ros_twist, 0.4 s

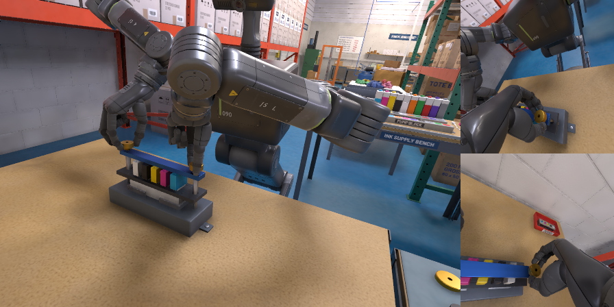R 486 -104 943, 0 0 -100, 90 -44 0, 21, tips 14 27 124, 23 64 125, 6 63 125, -10 43 56, -22 42 51. L 488 83 943, -1 0 -100, 79 61 -1, 21, tips 15 -27 124, 24 -64 125, 6 -63 125, -10 -43 56, -22 -42 51. Base. Camera 884 333 1161, -84 -38 -38, -44 89 9

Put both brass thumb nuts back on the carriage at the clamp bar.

right_twist: {linear: {x: 0.000, y: -0.001, z: 0.000}, angular: {x: -0.01, y: 0.01, z: 1.77}}
right_gripper: {position: 0.028}
right_thumb: {thumb_x: -0.001, thumb_y: -0.008, thumb_z: 0.001}
right_index: {index_x: 0.000, index_y: 0.010, index_z: 0.000}
right_middle: {middle_x: 0.001, middle_y: 0.009, middle_z: 0.000}
right_ring: {ring_x: 0.000, ring_y: 0.000, ring_z: 0.000}
right_little: {little_x: 0.000, little_y: 0.000, little_z: 0.000}
left_twist: {linear: {x: -0.002, y: 0.000, z: -0.001}, angular: {x: 0.00, y: -0.02, z: 1.75}}
left_gripper: {position: 0.028}
left_thumb: {thumb_x: -0.001, thumb_y: 0.012, thumb_z: 0.000}
left_index: {index_x: 0.001, index_y: -0.010, index_z: 0.001}
left_middle: {middle_x: 0.000, middle_y: -0.010, middle_z: 0.002}
left_ring: {ring_x: 0.000, ring_y: 0.000, ring_z: 0.000}
left_little: {little_x: 0.000, little_y: 0.000, little_z: 0.000}
cmd_vel: {linear: {x: 0.000, y: 0.000}, angular: {z: 0.000}}
